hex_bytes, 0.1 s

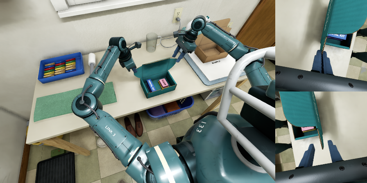R 224 536 587, -32 94 -12, -34 1 94, 36. L -29 548 503, 33 94 12, 32 0 -95, 2. Base. Camera 705, -2 84 54, 100 2 0

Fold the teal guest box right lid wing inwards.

7F8805812800800800AB7800800800800800800FFB800800800
